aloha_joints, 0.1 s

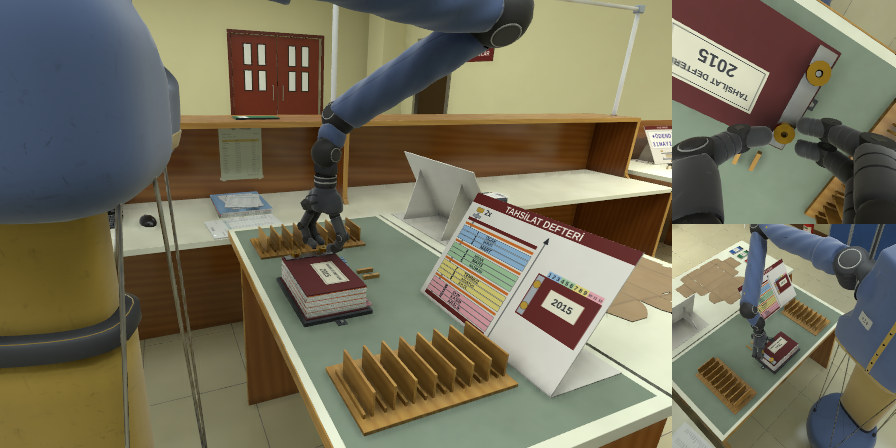R joints 62 82 -103 126 -57 -26 88, 392 -487 891, 0 1 -100, 77 64 1, 27, tips 0 -25 159, 15 24 160, -15 24 161. Torso joints 922. Base. Camera -664 -378 1333, 94 -12 -33, -12 -99 3
[1.084, 1.427, -1.794, 2.203, -1.001, -0.451, 1.528, 0.18, 0.000, -0.025, 0.159, 0.015, 0.024, 0.160, -0.015, 0.024, 0.161, 0.922, 0.000, 0.000, 0.000]

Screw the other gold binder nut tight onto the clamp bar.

[1.129, 1.423, -1.843, 2.199, -0.999, -0.443, 1.112, 0.18, 0.000, -0.025, 0.159, 0.015, 0.024, 0.160, -0.015, 0.025, 0.161, 0.923, 0.000, 0.000, 0.000]
